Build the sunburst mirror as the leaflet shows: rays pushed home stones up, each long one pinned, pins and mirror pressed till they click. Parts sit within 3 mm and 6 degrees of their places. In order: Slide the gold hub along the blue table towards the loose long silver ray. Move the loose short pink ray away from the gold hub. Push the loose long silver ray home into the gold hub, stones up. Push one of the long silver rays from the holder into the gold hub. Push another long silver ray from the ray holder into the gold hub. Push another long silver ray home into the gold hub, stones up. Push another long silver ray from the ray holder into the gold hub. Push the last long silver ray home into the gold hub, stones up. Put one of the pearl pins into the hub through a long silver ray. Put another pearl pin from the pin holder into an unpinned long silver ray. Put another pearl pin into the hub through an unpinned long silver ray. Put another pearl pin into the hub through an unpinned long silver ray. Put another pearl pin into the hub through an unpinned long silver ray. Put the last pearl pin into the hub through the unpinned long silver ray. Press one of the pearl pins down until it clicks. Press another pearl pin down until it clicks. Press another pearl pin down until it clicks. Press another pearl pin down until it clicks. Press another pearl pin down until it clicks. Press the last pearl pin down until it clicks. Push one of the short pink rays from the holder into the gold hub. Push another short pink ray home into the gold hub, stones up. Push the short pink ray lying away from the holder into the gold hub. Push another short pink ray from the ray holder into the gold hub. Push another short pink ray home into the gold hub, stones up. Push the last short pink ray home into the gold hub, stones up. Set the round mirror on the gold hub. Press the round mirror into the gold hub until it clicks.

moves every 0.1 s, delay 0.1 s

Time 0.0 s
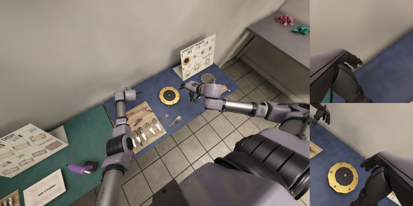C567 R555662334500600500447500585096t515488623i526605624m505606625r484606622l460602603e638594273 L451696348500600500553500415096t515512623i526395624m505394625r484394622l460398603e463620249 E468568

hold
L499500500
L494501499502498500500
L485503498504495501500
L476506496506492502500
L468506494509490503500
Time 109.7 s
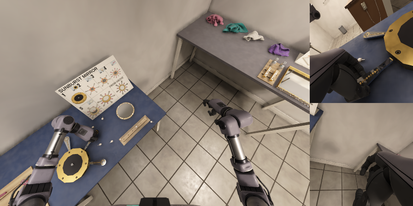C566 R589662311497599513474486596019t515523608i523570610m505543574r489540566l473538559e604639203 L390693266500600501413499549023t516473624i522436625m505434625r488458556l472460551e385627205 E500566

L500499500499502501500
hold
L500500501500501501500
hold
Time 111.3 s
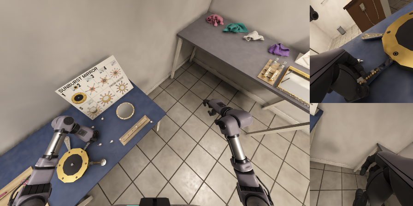C566 R589662311497599513474486596019t515523608i523570610m505543574r489540566l473538559e604639203 L390693265499600500414499550023t516473624i522436625m505434625r488458556l472460551e384627204 E500566

L497500496
L497500495
L498500495t499492498
L498500495
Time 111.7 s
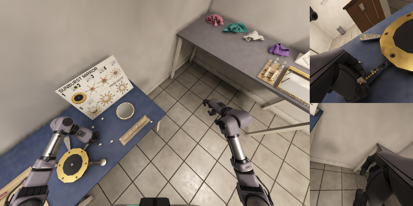C566 R589662311497599513474486596019t515523608i523570610m505543574r489540566l473538559e604639203 L389693263499600500414499550023t516473624i522436625m505434625r488458556l472460551e383625202 E500566

L497500495
L497500494
L498500495
L498500495
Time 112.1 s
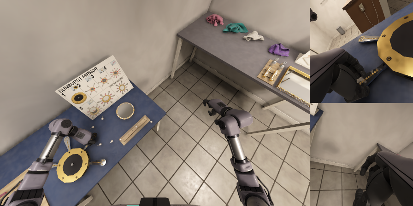C566 R589662311497599513474486596019t515523608i523570610m505543574r489540566l473538559e604639203 L388693261499600500414499550023t515473624i522436625m505434625r488458556l472460551e381623200 E500566

L497500495
L497500495
L497500495
L498500495
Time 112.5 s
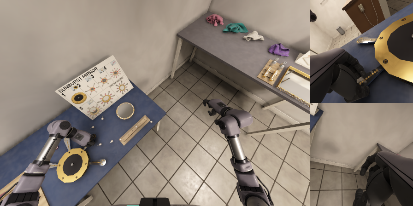C566 R589662311497599513474486596019t515523608i523570610m505543574r489540566l473538559e604639203 L387693258499600500414499550023t515473624i522436625m505434625r488458556l472460551e379621199 E500566

L497500495
L498500497
Lt501491499
L500500499
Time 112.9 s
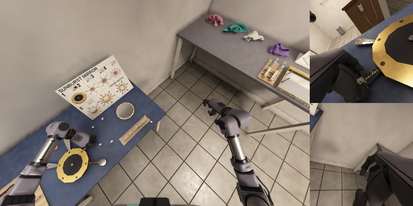C566 R589662311497599513474486596019t515523608i523570610m505543574r489540566l473538559e604639203 L386694257499600500414499550023t515473624i522436625m505434625r488458556l472460551e378619197 E500566

hold
hold
L499500499
L498500498
L498499497
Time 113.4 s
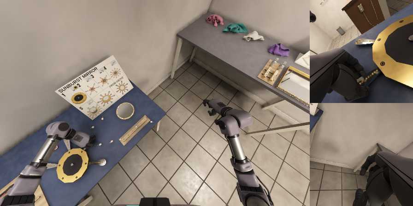C566 R589662311497599513474486596019t515523608i523570610m505543574r489540566l473538559e604639203 L386693257499600500414499550023t515473625i522436625m505434625r488458556l472460551e377619197 E500566

L498499497
L498500497
Lt503491498
hold
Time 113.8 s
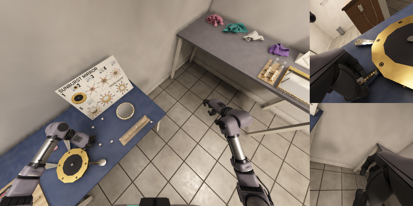C566 R589662311497599513474486596019t515523608i523570610m505543574r489540566l473538559e604639203 L385693256499600500414499550022t514473625i522436625m505435625r488458556l472460551e377618197 E500566

hold
Lt501496499i500502499m500502499
Lt499500500i500501500m500501500
Lt499501500i500499500m500499500
hold
Lt500501500i500498500m500498500
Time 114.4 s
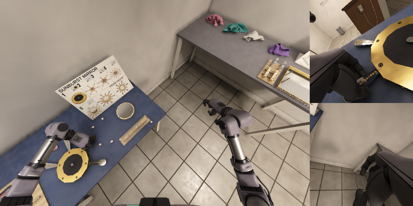C566 R589662311497599513474486596019t515523608i523570610m505543574r489540566l473538559e604639203 L385693256499600500414499550024t514474625i522436625m505434625r488458556l472460551e377618197 E500566

Lt500501500i500498500m500498500
Lt500505500i500495500m500495500
Lt501504500i501495500r500502505l500501504
Lr500503506
Lt501500499i500498500r500502506l500501504
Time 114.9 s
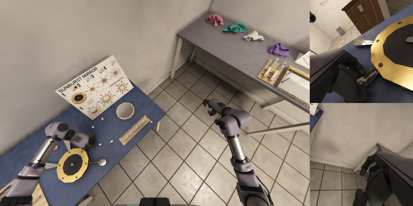C566 R589662311497599513474486596019t515523608i523570610m505543574r489540566l473538559e604639203 L385693256499600500414499550034t514478625i523430625m505429625r488459559l472460553e377618197 E500566

Lr500500505l500501504
Lr500500504l500501504
L500497500l500501503
L500492500l500501502
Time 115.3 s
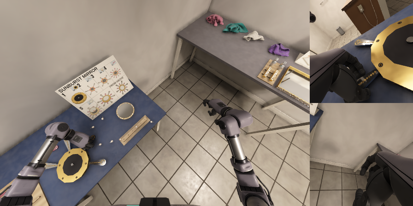C566 R589662311497599513474486596019t515523608i523570610m505543574r489540566l473538559e604639203 L385693256499600500414499550034t515478624i523429625m505429625r489460565l473462558e377618197 E500566

L500484500
L500476500
L500476500
L500482500
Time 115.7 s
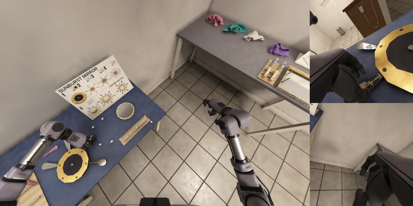C566 R589662311496599513474486596019t515523608i523570610m505543574r489540566l473538559e604639203 L385685256498600500414498550034t515478624i523429625m505429625r489460566l473462559e371610197 E500566

L500490500
hold
L500499500
hold
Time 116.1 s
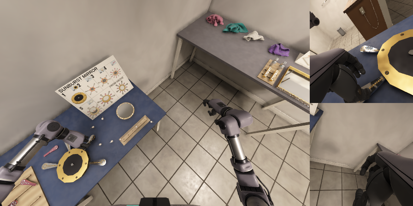C566 R589662311497599513474486596019t515523608i523570610m505543574r489540566l473538559e604639203 L385681256499600500414499550034t515478624i523429625m505429625r489460566l473462559e367602197 E500566

hold
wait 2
L499500499
hold
hold
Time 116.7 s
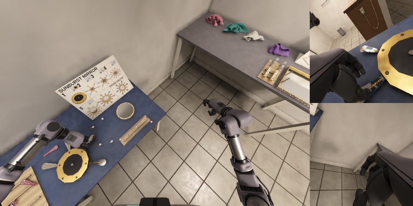C566 R589662311497599513474486596019t515523608i523570610m505543574r489540566l473538559e604639203 L385681256499600500414499550034t515478624i523429625m505429625r489460566l473462559e367602197 E500566

hold
R501503495500505500500t500503500i499496500 L503498506500494499500
R502507488499511500500t500507500i499495500 L507496513500487499500
R503514477497520500500t500504500i499495500 L512492522499478499500
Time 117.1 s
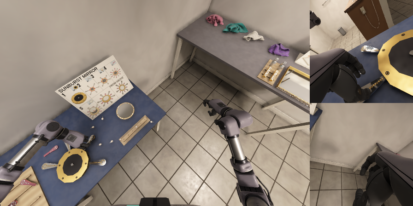C566 R589663310497599513477486596018t515523608i523569610m505543574r489540566l473538559e604639202 L385681257499600500412499547034t515478624i523429625m505429625r489460566l473462559e367601198 E500566

R505520469496529500500t500502500i499495500 L517489531499470498500
R505524463496534500500i499495500 L518488536500465497500
R506525460496537500500t500501500 L519487537501464496500
R507525459496538500500t500503500 L520487537501463496500
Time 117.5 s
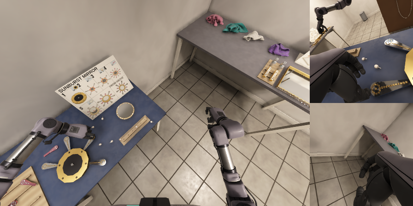C566 R591670297501600509516491598010t515528608i522562610m505543574r489540566l473538559e590645190 L392677269502600499400502508034t515478624i523429625m505429625r489460566l473462559e367600200 E500566

R508525460496537501500t500504500 L520487537501463497500
R507524462496536502500t500501499i500498499 L519488535502466497500
R507523464496534502500t501505498i500494497m500500498r500500498l500500499 L519490532502469498500
R505517474497524501500t500502500i500501500m500500501r500500501l500499500 L516491528502472498500
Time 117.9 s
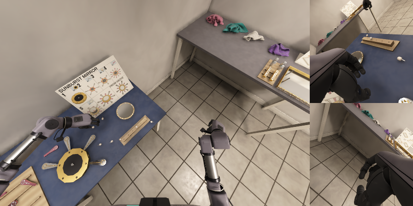C566 R595681280501600503566497575005t515531608i522560610m505543574r489540566l473538559e572648179 L400671285506600502411506455034t515478624i523429625m505429625r489460566l473462559e366598199 E500566

R504511483498515501500m500500501r500500501 L517491528503473498500
R502505493499507500500m500500501l500500501 L516491528503473499500
L517490528503472499500
R500500500500501500500 L517489528503472499500
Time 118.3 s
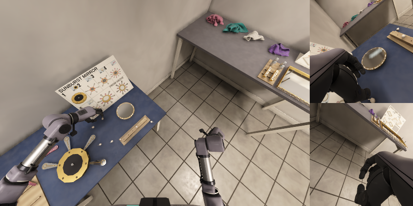C566 R596686272500600500583500556004t515533608i522560609m505543574r489540566l473537559e567648177 L407667297507600507436510424034t515478624i523429625m505429625r489460566l473462559e373613197 E500566

L515490527503474499500
L512493522502479500500
L508496513501486501500
L504498506501493501500
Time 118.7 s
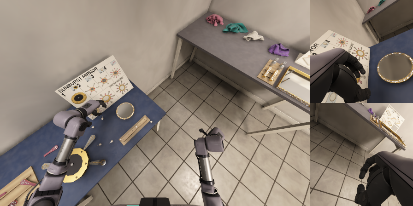C566 R593687274500600500584500555004t515533608i522560610m505543574r489540566l473538560e563650179 L410664311505599512468513406034t515478624i523429625m505429625r489460566l473462559e390637204 E500566

hold
hold
L500500500500500500500
B499501501
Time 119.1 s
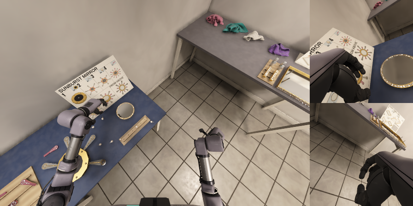C566 R596686272500600500583500555004t515533608i522560610m505543574r489540566l473538560e567648177 L414662310504599514475514404034t515478624i523429625m505429625r489460566l473462559e399639202 E500566

B495507508
B486517521
B476529535
B469538546
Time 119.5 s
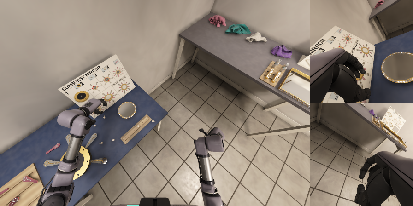C566 R591682279500600500582500557004t515533608i522560610m505543574r489540566l473538560e562644183 L408659315504599514476514404034t515478624i523429625m505429625r489460566l473462559e394635207 E500566

B464543552
B464542552
B467539548
B473533541
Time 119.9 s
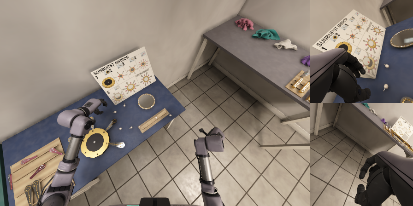C566 R589683270500600500583500556004t515533608i522560610m505543574r489540566l473538560e561645175 L407659307504599513475514404034t515478624i523429625m505429625r489460566l473462559e393636200 E500566

B482522528
B491511514
B496507508
B494515515
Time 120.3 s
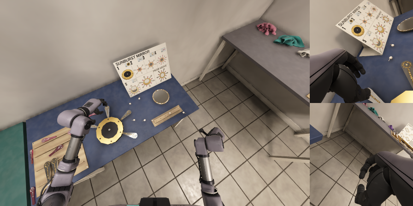C566 R595686275500600500583500555004t515533608i522560610m505543574r489540566l473538560e566648180 L413662314504599513474514404034t515478624i523429625m505429625r489460566l473462559e398639206 E500566

B488529529
B482541541
B478549549
B476552552
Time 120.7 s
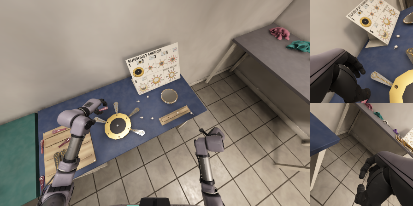C566 R592692274500600500583500556004t515533608i522560610m505543574r489540566l473538560e563654179 L410668311504599514475514404034t515478624i523429625m505429625r489460566l473462559e396645204 E500566

B477550550
B480543543
B486532532
B492519519
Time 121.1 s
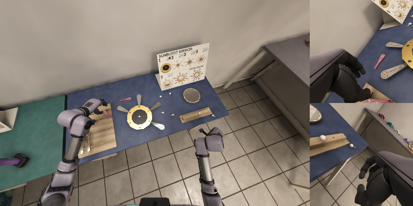C566 R591687274500600500583500556004t515533608i522560610m505543574r489540566l473538560e564649179 L409663311504599514476514404034t515478624i523429625m505429625r489460566l473462559e396639203 E500566

B497508509
B498511511
B497524523
B494539537
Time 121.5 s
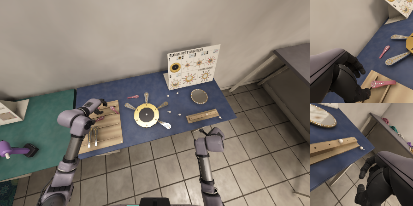C565 R592686275500600500584500555004t515533608i522560610m505543574r489540566l473538560e560649181 L410663315504599514474514404034t515478624i523429625m505429625r489460566l473462559e393639208 E500566

B492551547
B491557552
B491555550
L501500500 B491550546
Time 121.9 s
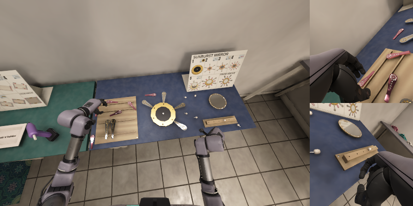C565 R592685276500600500582500557004t515533608i522560610m505543574r489540566l473538560e564647181 L409661312503599514476514404034t515478624i523429625m505429625r489460566l473462559e396638204 E500566

B493539537
B496526525
B498511511
hold
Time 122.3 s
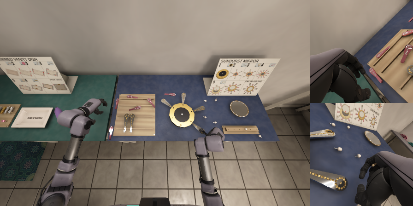C566 R591690275500600500583500556004t515533608i522560610m505543574r489540566l473538560e562652180 L409666313504599514475514404034t515478624i523429625m505429625r489460566l473462559e395643205 E500566

hold
hold
hold
hold
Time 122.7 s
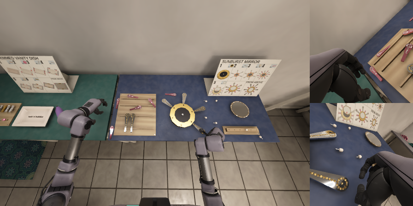C565 R593686275500600500584500555004t515533608i522560610m505543574r489540566l473538560e563648181 L411662315504599513474514404034t515478624i523429625m505429625r489460566l473462559e395639208 E500566

hold
R500507500
R500515500
R501519500
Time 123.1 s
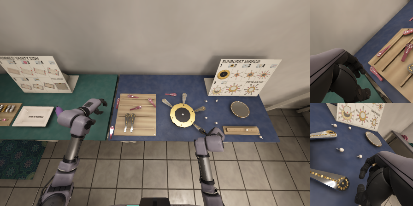C565 R593688275500600500584500555004t515533608i522560610m505543574r489540566l473538560e563648181 L411662315504599513474514404034t515478624i523429625m505429625r489460566l473462559e395639208 E500566

R501520500
R501517500
R500513500
R500507500
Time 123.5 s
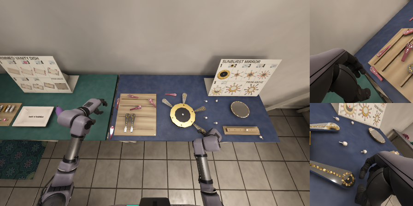C565 R593696275500600500584500555004t515533608i522560610m505543574r489540566l473538560e562648180 L411662315504599513474514404034t515478624i523429625m505429625r489460566l473462559e395639208 E500566

hold
hold
hold
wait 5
R499500502
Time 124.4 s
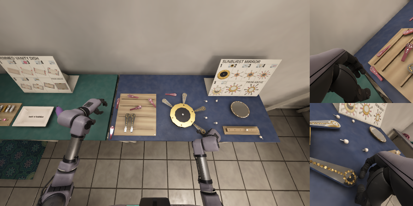C565 R593698275500600500584500555004t515533608i522560610m505543574r489540566l473538560e562648180 L411662315504599513474514404034t515478624i523429625m505429625r489460566l473462559e395639208 E500566

R497500503
R497500503
R497500503500501500500
R497500502
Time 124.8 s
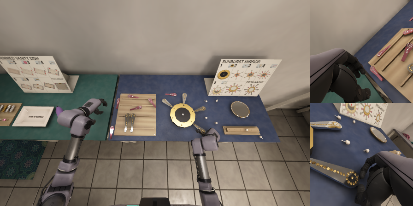C565 R592698276500600500584500555004t515533608i522560610m505543574r489540566l473538560e561649181 L411662315504599513474514404034t515478624i523429625m505429625r489460566l473462559e395639208 E500566

R497500502
hold
hold
hold
R503499498
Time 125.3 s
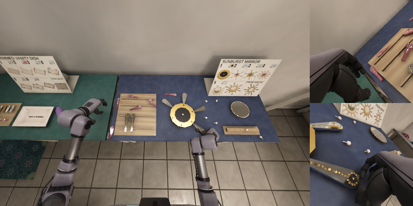C565 R591697277500600500584500554004t515533608i522560610m505543574r489540566l473538560e559649182 L411662315504599513474514404034t515478624i523429625m505429625r489460566l473462559e395639208 E500566

R505496496
R503485496
R501476499
R500476501
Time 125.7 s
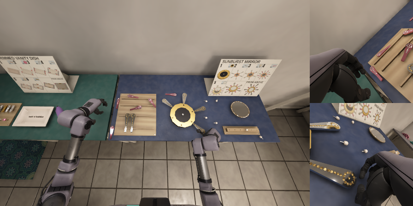C565 R593695276500600500584500554004t515533608i522560610m505543574r489540566l473538560e561649181 L411662315504599513474514404034t515478624i523429625m505429625r489460566l473462559e395639208 E500566

R500481501
R500489500
R500496500
hold
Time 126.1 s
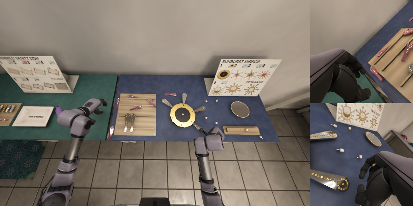C565 R593686276500600500584500554004t515533608i522560610m505543574r489540566l473538560e562649182 L411662315504599513474514404034t515478624i523429625m505429625r489460566l473462559e395639208 E500566

hold
R500493500
R500486501500499500500
R499484507501494499500
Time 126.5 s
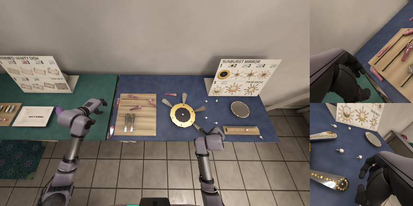C565 R593685276500600500584500554004t515533608i522560610m505543574r489540566l473538560e562649182 L411662315504599513474514404034t515478624i523429625m505429625r489460566l473462559e395639208 E500566

R497485514501487499500
R495485523501478498500
R495483531502470498500
R494482537504465498500
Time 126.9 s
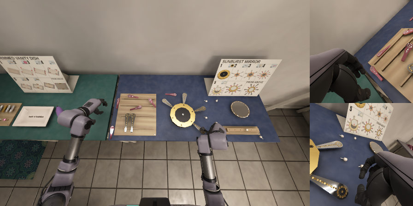C565 R591678282502600501572498569004t515533608i522560610m505543574r489540566l473538560e566649185 L411662315504599513474514404034t515478624i523429625m505429625r489460566l473462559e395639208 E500566

R494482538504464498500
R493481538504463499500
R493481538504464500500
R494482536504466501500
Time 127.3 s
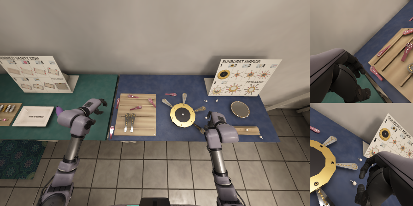C565 R589670299503600508526492596004t515533608i522560610m505543574r489540566l473538560e582647193 L411662315504599513474514404034t515478624i523429625m505429625r489460566l473462559e395639208 E500566

R495484533504469501500
R496487525503476501500
R498492516502485501500
R499497507501493501500
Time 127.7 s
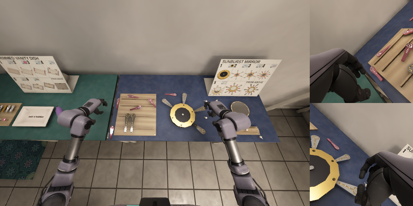C565 R586663313498599513481487597004t515533608i522560610m505543574r489540566l473538560e598640205 L411662315504599514474514404034t515478624i523429625m505429625r489460566l473462559e395639208 E500566

hold
hold
hold
hold
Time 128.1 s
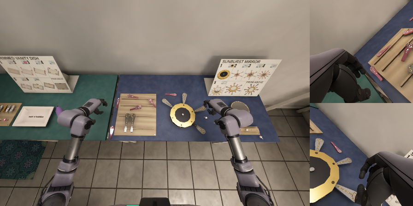C565 R586662314497599513475486596004t515533608i522560610m505543574r489540566l473538560e601639207 L411662315504599513474514404034t515478624i523429625m505429625r489460566l473462559e395639208 E500566

hold
L501500501
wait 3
B500499499
B499493496
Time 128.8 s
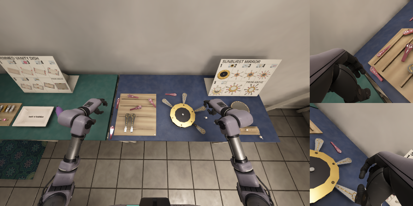C565 R586662314497599513475486596004t515533608i522560610m505543574r489540566l473538560e601639206 L412662316504599513474514404034t515478624i523429625m505429625r489460566l473462559e396640208 E500566

B497483491
B495471484
B493459477
B492450472
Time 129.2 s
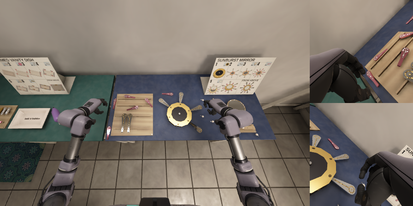C566 R593663312496599513476486596004t515533608i522560610m505543574r489540566l473538560e608640204 L418663313504599513474514405034t515478624i523429625m505429625r489460566l473462559e403640206 E500566

B491445469
B489440466
B488438465
L500500499 B488437464
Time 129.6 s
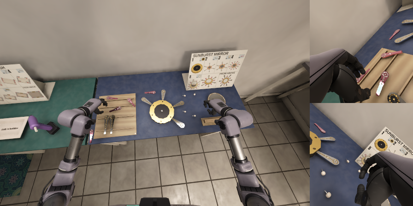C566 R592663308497599513476486596004t515533608i522560610m505543574r489540566l473538560e606640200 L418664310504599513474514405034t515478624i523429625m505429625r489460566l473462559e402641202 E500566

B489439465
B491445469
B492452473
B493462478
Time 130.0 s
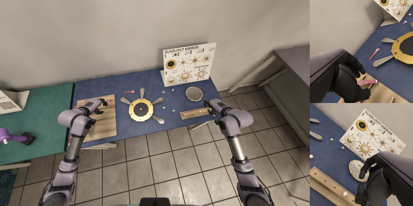C566 R589663314496599513475486596004t515533608i522560610m505543574r489540566l473538560e604639206 L414663314504599513474514404034t515478624i523429625m505429625r489460566l473462559e399640207 E500566

B495472484
B497483490
hold
hold
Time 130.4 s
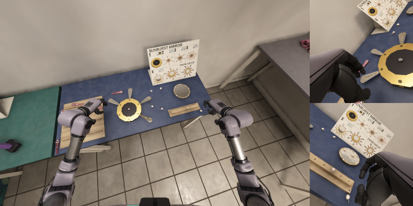C566 R585662309497599513476486596004t515533608i522560610m505543574r489540566l473538560e599638201 L411662311504599513474514405034t515478624i523429625m505429625r489460566l473462559e394639204 E500566

hold
hold
hold
hold
